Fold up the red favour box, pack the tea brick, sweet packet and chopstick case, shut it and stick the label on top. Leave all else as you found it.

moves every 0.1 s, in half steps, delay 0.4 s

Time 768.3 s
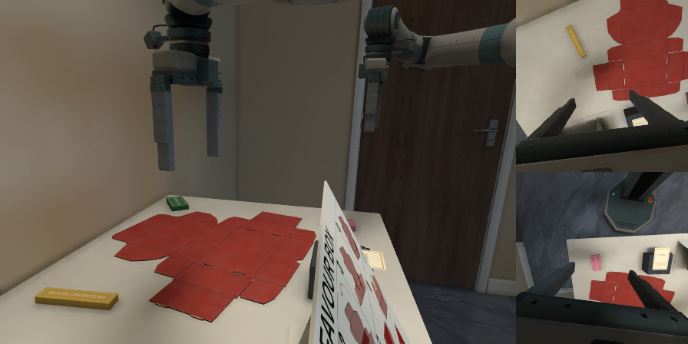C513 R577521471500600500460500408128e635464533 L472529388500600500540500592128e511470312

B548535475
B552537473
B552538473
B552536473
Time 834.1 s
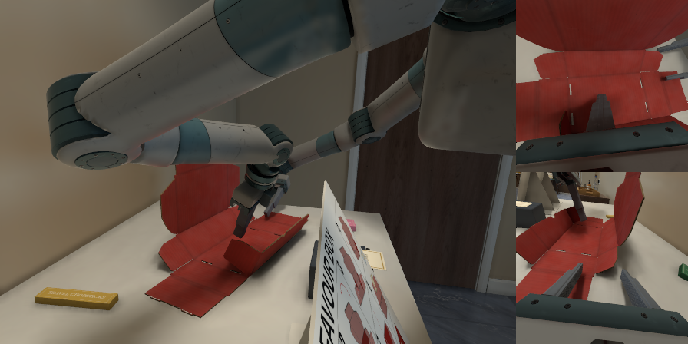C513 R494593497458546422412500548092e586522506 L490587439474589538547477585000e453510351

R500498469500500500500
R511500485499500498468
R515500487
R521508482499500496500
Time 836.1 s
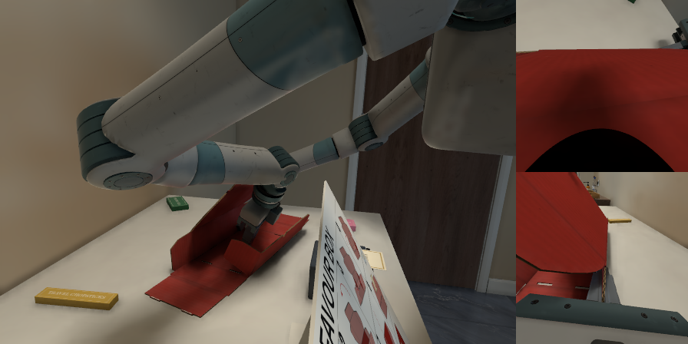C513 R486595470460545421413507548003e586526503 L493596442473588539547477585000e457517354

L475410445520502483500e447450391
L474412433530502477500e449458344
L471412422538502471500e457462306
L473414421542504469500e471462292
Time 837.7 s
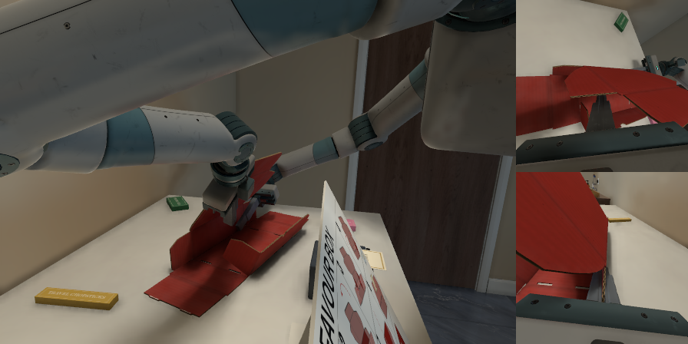C513 R486595470460546421413507548003e587526504 L485570424497578562541444572000e445503311

L439460536495516478500e490448532
L431466540494514484500e496486529
L425476545495510488500
L418488548
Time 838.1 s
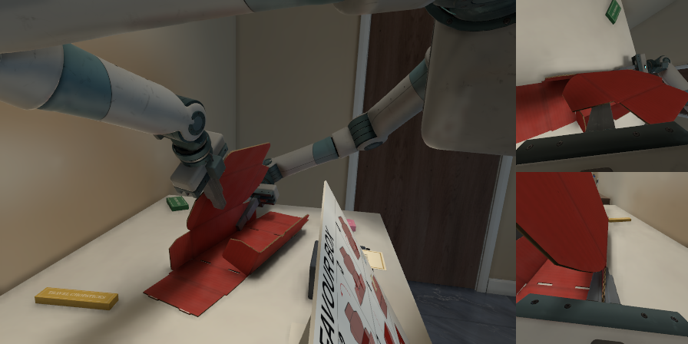C513 R485595471460546421413507549003e586526503 L479561427520577560539437568000e440484310

R506522498 L413506552
L414526550
L417544547
L426562542
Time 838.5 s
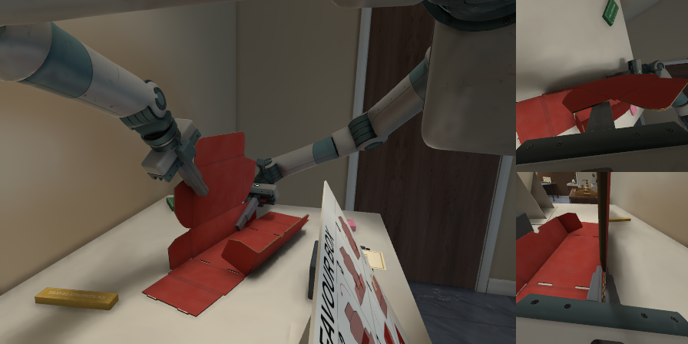C513 R485595471459546421413507549003e586526503 L467556434530577557538436567000e439478315

L436578536
L452576527e515556545
L470554517e510534531
L492512496e501504502
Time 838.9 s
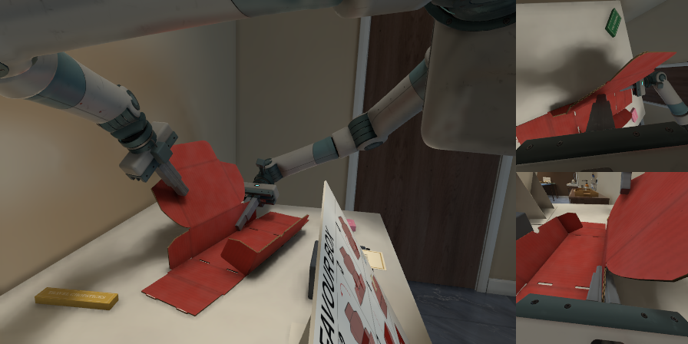C513 R485595471459547422413507549003e586526503 L454560441532576556538436567000e439483321

L510460465e491468461
L523428431e485446421
L527422396e488440390
L519440374e497452372
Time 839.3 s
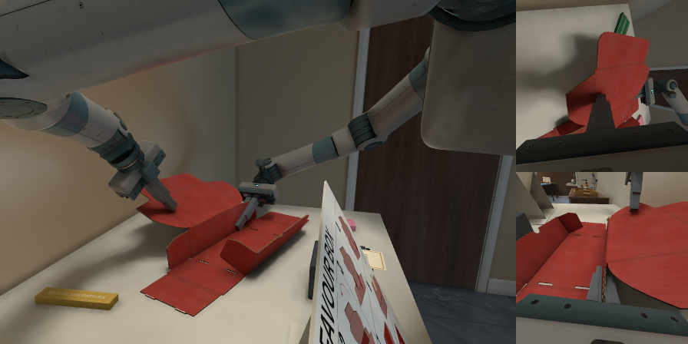C513 R485595471459547421413508549003e586526504 L447571445532576556537435567000e441492328

L500472361e508476367
L486516368e515500385
L480562396
R506522498501498502500 L486602431
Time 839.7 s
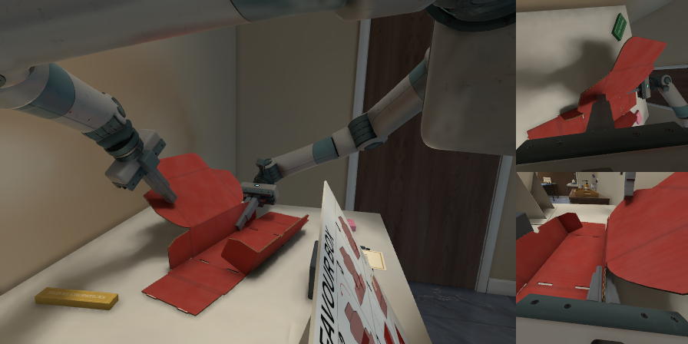C513 R485595471459547421413507549003e586526503 L450561435531577557538436567000e440486319

L492632465
L502636496
L514624525e510572549
L519594539e507556554
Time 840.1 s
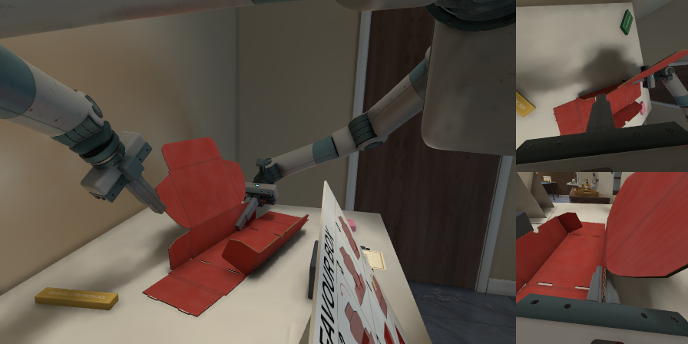C513 R485595471459547421413506549003e586526503 L448564416531576557538436567000e441483300

L519558531e502532543
L510526518
hold
hold
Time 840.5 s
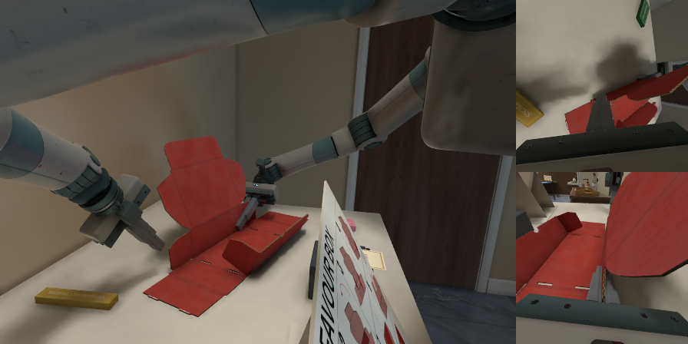C513 R485595471460547421413506548003e586526503 L448584415532576556537435566000e444495301

hold
hold
hold
hold
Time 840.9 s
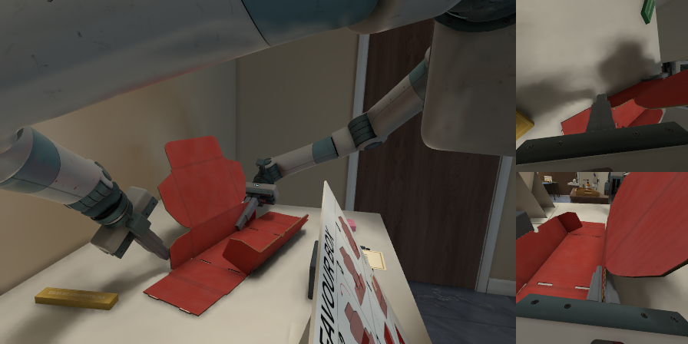C513 R485595470460547421413506548003e586526504 L450589418531576556537436567000e444499306

hold
R506524498 L510498512
R506526498 L522498520
L540500510501500502500
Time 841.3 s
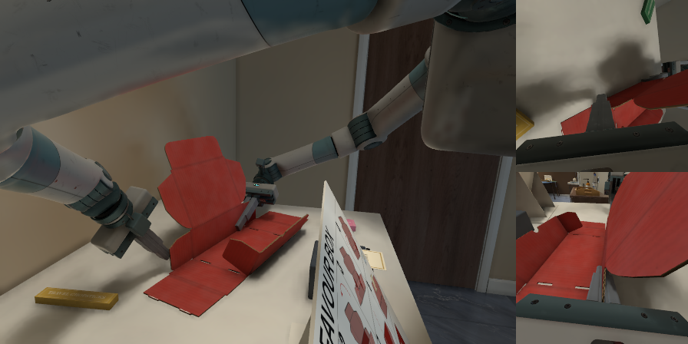C513 R485595470460547421413506548003e586526504 L450589418531577556538436567000e444499306

L550502491503498503500
L560502478504492507500
L565500481506488513500
L564500493504486515500
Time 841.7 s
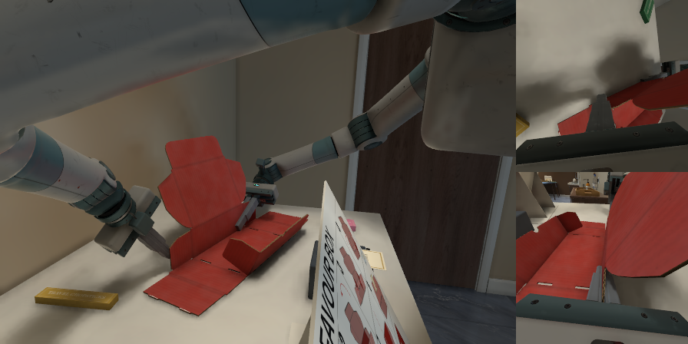C513 R485595470460547421413506548003e586526503 L451589419531576556538436567000e444499307

L562498505503488516500
L556498513501488517500
L552498524498488523500
L548498535495484528500
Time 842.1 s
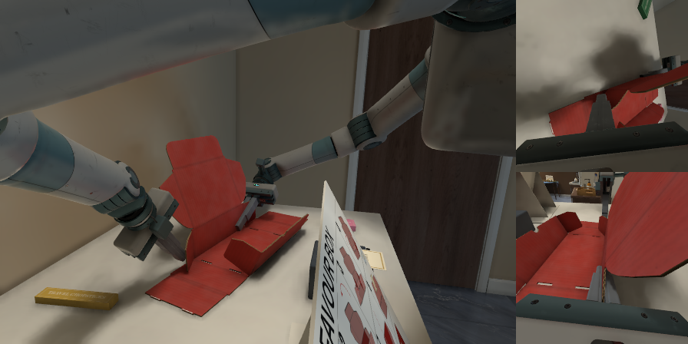C513 R485595470461547421412506547003e586526503 L460590417525577559538436567000e444497304

L541498549494482534500
L533496561494478539500
L520496570495478541500
L508496574494480542500
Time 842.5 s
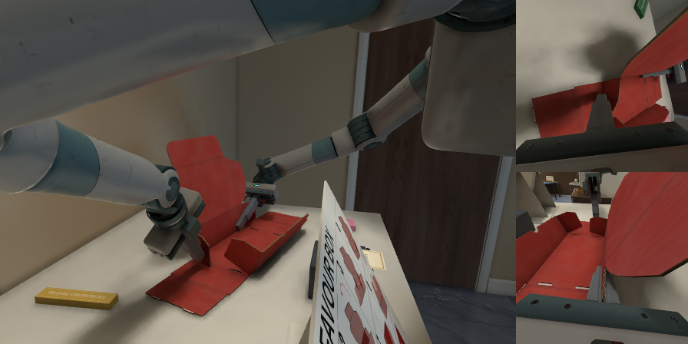C513 R485595470461547421412506547003e585526503 L469590418513579560540440569000e445499302

L491494576493484535500
L480496572490490529500e511516606
L478498555491494518500e503500578
hold
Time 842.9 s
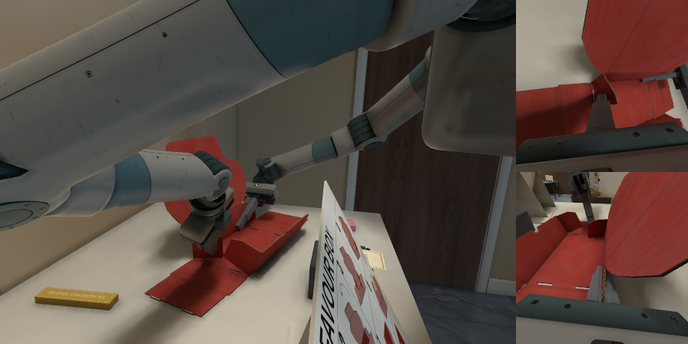C513 R485595470461547421412506548003e585526503 L474589427491581557543451576000e449512311

hold
L497500503
hold
hold
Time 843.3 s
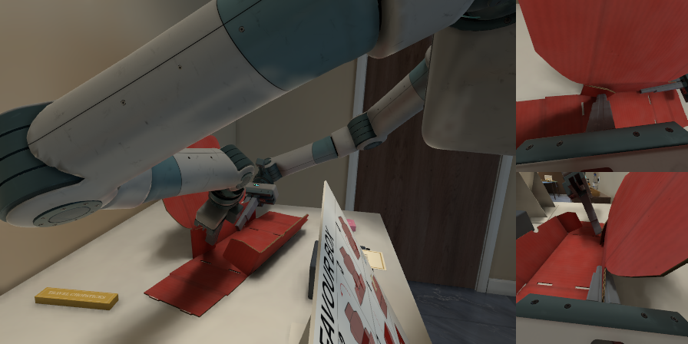C513 R485595470460547421413506548003e586526503 L472589437476581553545461580000e451518326

hold
L500500497
L509488474505504490500
L516472445509508479500
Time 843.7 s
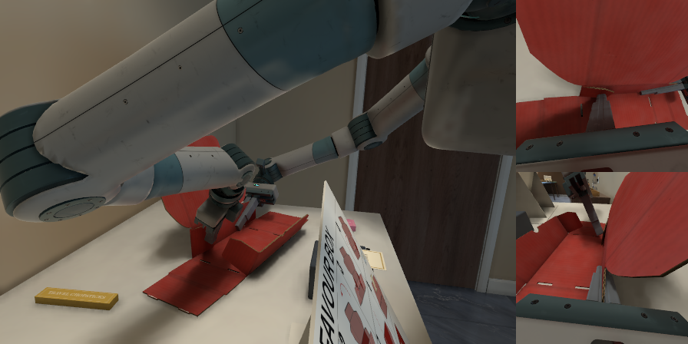C513 R485595471460547421413506549003e586526503 L472589438475582552545462581000e451517329

L514444423511512467500
L503422414509516461540
L490420414497516466540e460388397
L482434413482514473540
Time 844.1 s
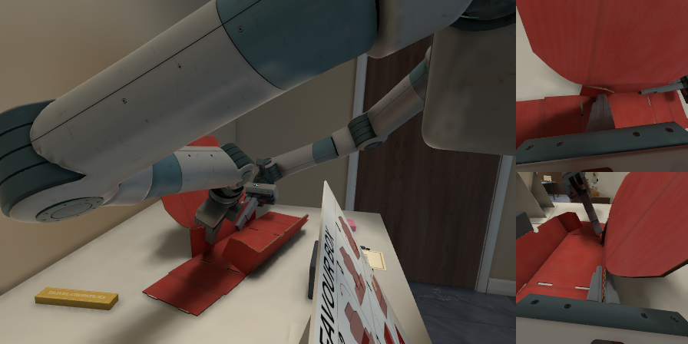C513 R485595471460547422413506549003e586526503 L472588437477582553545460580000e451517328

L479462413466512484540
L477488414454510492540
L479504416448510497513
L479512416446508501500
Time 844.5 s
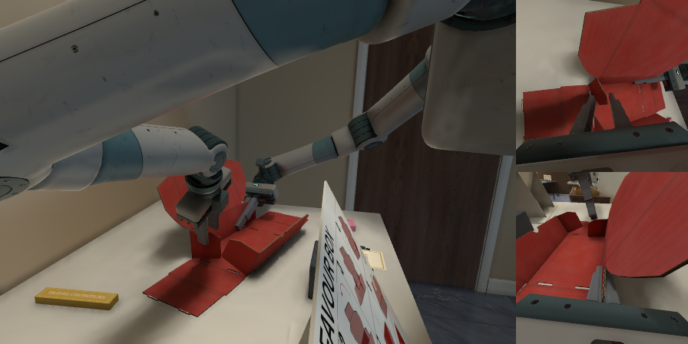C513 R485595471460547421413506548003e586526503 L472578423496582556543450575043e447507309

L476516416444508502500e484454543
L475526414446508504500e488466544
L475556421454506502500e494490536
L477586433467504502500e502518524
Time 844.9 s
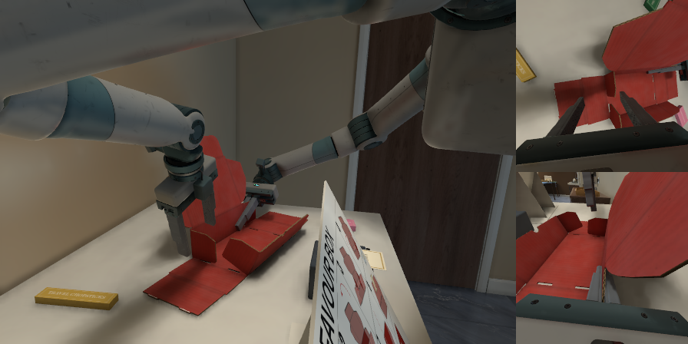C513 R485595470460547421413506548003e586526503 L469575410503593537545466583085e442493306

L484580453480502501500
L490554472
hold
hold
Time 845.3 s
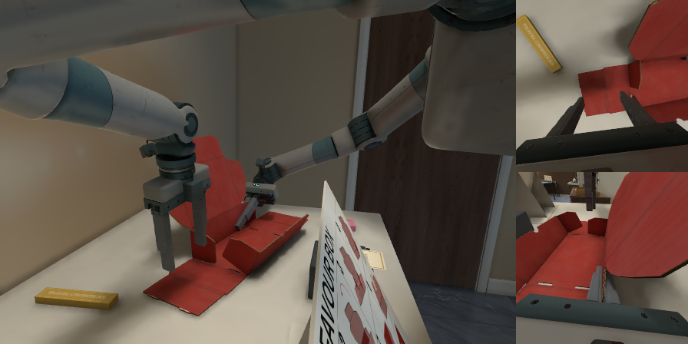C513 R485595470460547422413506548003e586526503 L465581397502599511548489587085e440487312

hold
hold
R506532498 L500522503
R506536498 L500544503
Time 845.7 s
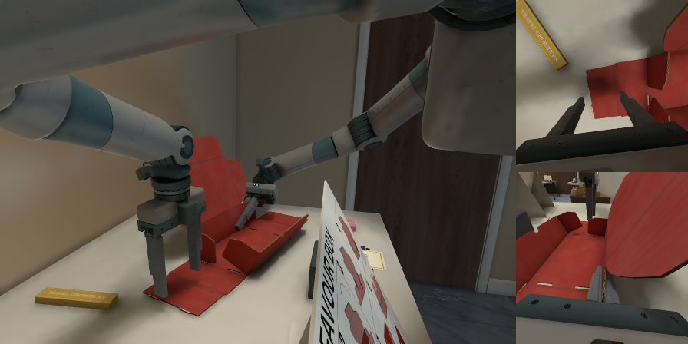C513 R485595470460548422413506548003e586526503 L463589392502600505549495587085e441490313

R506538498 L501554504
L504548507
L505532512
L507518515
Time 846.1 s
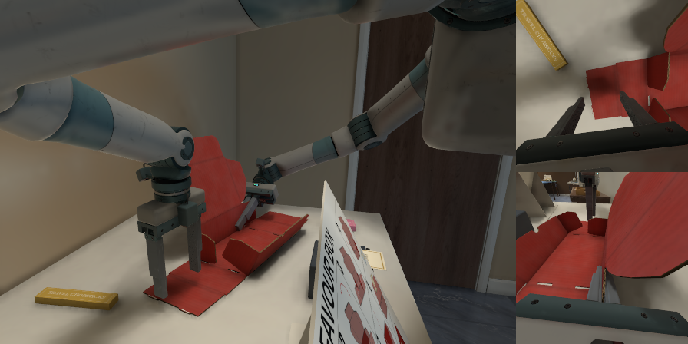C513 R485595470460548422413506548003e586526503 L463591392502600505549495587085e441491313

L510506521
L511504525500500497500
L511498525499502493500
L507490518497502487500
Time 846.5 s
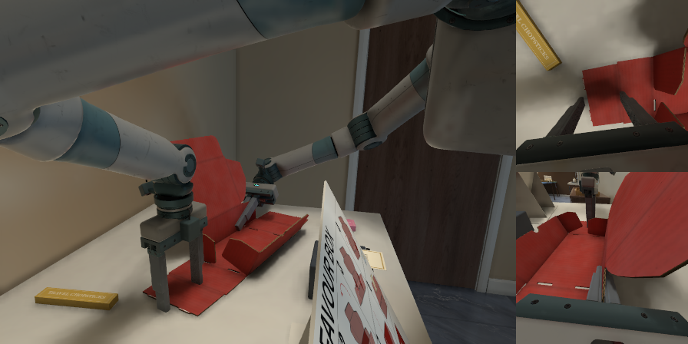C513 R485595471460547422413506548003e585526503 L464597393502600504549496587085e442495315

L505480512489502475500
L505468512485502463500
L506458513487502453500
L507450518497504450500
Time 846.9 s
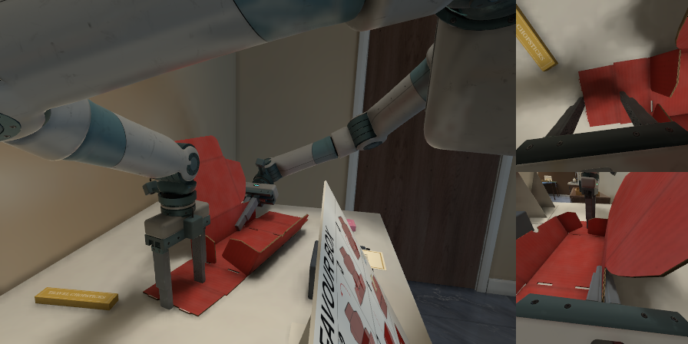C513 R485595470460547421413506548003e585526503 L465598395503600502549497587086e442496319

L510446521519504460500e498490460
L512446527541502474489
L511454525558496491500
L512462527568490503477
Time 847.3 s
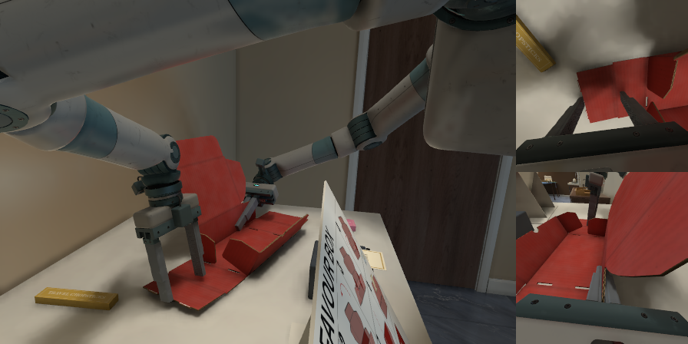C513 R485595470460547421413506548003e585526503 L465593395521598494549495587086e442494322

R506538495 L507478518566486513500
L502488506555484516500
L499492498537486513500
hold
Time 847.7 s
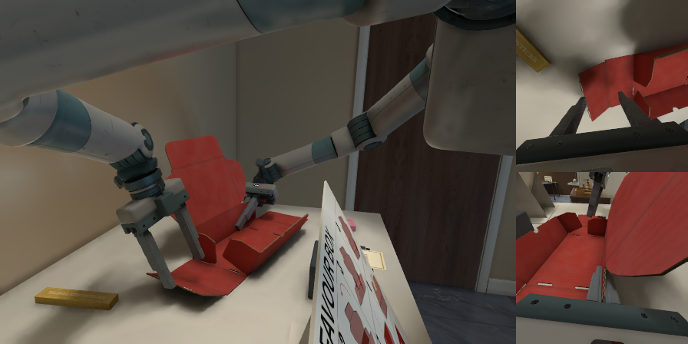C513 R485595471460547421413506548003e585526503 L466586396533594511547473584063e442493313

hold
L501498504503500500500
hold
L501500502
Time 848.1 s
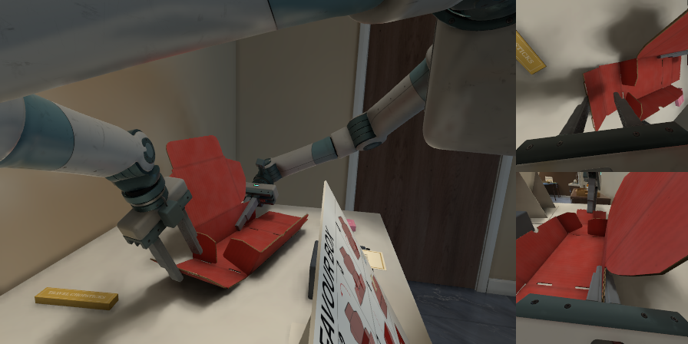C513 R485595471460546421412506548003e585526503 L466584398524589539544454577056e445495294

hold
R507536496 L507508499503500497476
R507530496 L519522497509498495500
R507528496 L535536494512498492468
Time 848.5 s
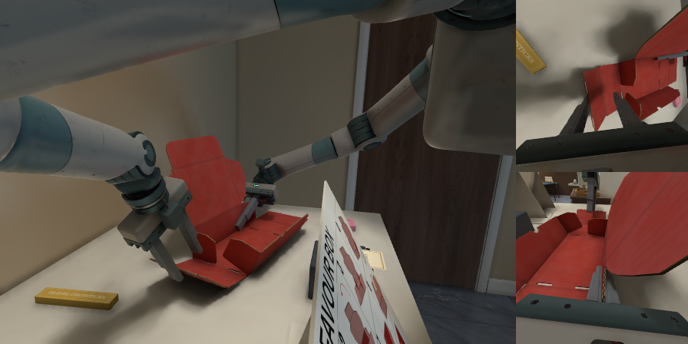C513 R485595471460546421412506548003e585526503 L466583398523588541544453577056e446495291

L545546491512498492500
L546540493510500494496
L536524493507500496500
L523508496506500498500
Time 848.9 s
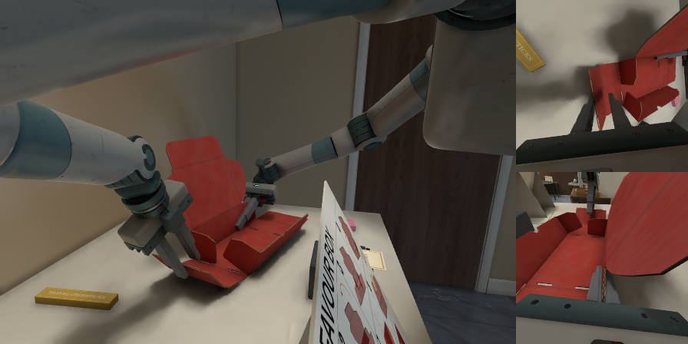C513 R485595471460546421412506548003e585526503 L468585397524587543543450576019e447496290

hold
L506498500
hold
L501498502500500500488
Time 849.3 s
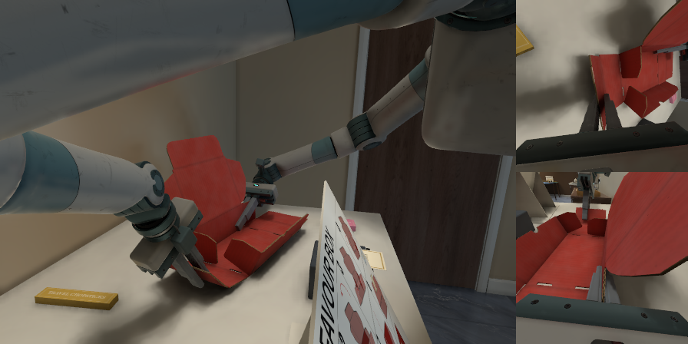C513 R485595471461547421412506547003e585526503 L474591396527583548541445573012e450500286

hold
hold
hold
L502490499500500500500e496490501
